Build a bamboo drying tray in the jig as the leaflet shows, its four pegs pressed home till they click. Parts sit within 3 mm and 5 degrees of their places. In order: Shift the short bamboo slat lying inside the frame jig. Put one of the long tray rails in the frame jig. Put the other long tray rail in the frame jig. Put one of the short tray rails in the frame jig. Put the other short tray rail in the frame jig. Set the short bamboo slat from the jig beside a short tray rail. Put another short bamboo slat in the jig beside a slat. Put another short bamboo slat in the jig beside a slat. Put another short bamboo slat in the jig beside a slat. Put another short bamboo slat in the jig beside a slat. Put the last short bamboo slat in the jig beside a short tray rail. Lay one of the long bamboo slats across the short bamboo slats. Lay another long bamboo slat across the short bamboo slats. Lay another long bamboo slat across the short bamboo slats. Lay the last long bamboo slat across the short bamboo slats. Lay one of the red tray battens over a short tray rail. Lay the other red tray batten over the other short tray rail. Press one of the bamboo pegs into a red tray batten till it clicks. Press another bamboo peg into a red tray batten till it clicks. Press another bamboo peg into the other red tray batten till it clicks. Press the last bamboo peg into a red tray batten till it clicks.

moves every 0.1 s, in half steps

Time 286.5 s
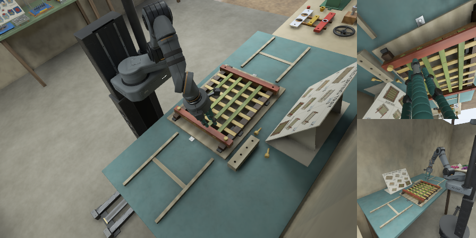C552 R501695390526596508414519547030e467584424

R534500473507536509500
R536500473507534507500
R536500471507536507500
R536502471506536504500
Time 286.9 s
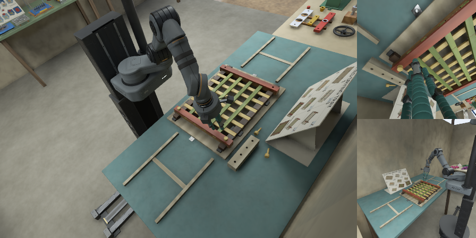C552 R510695383521597508431509572030e473587419

R538500471506536502500
R538500471506536502500
R539500469504536502500
R539500469504536500500
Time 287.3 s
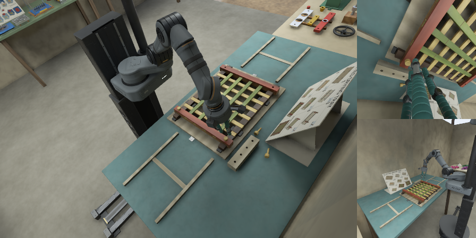C552 R518695377520598507453503588030e478591414

R541500469502538500500
R541500469502538500500
R541500467502536498500
R543500465500536498500
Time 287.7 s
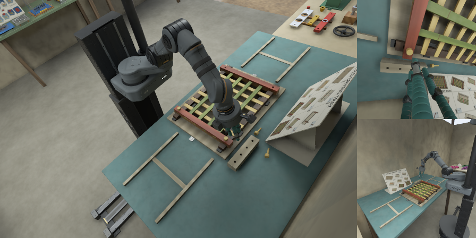C552 R527695370521598504480501598030e482596410

R543500465500536500500
R545502466500536500500
R547506464498536498500
R547512462498538498500
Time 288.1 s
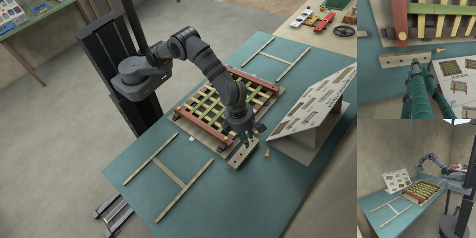C552 R537696362521598498508500600030e488602407

R545520466498536500500
R539532469498534500500
R528538476498528498500
R515536487498516498500
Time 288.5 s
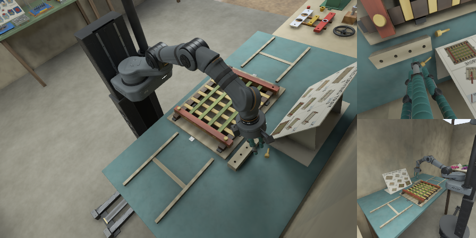C552 R546702355520598493533500594030e494612403

R506526495498508498500
R502512498
hold
hold
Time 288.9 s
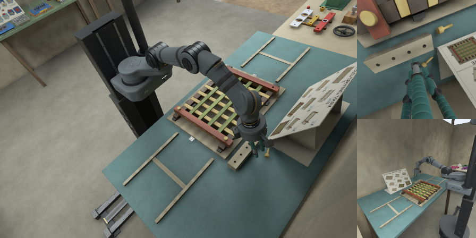C552 R547706355521597491537500593030e495614403

R512496495500502500500
R527496490500504500500
R535502487498504500500
R535512485
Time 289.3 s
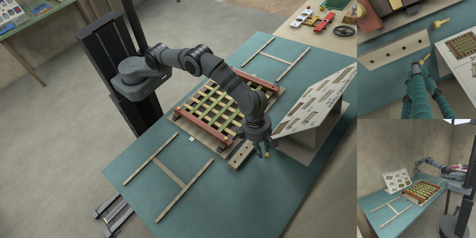C552 R551705353520597491539501592030e497617401

R525524488498502500500
R513534493
R508534495
R506528497
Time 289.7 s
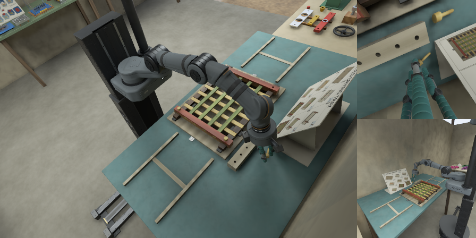C552 R555712351520597490540502592030e500625398

R506522498
R504518498
R502510498
hold
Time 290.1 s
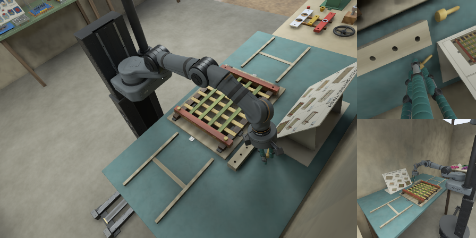C552 R556715351520597490539502592030e500628398

hold
hold
R500500500500500500483
hold
hold
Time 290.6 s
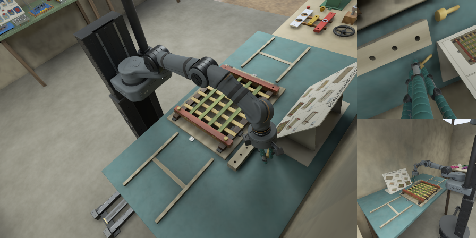C552 R556715351520597490539502592023e500628398

hold
hold
hold
hold
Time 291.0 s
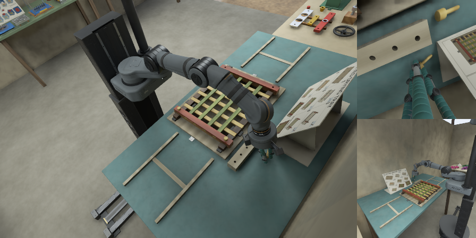C552 R556715351520597490539502592022e500628398

hold
hold
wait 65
R500488500500494500500
R500474500498486502500
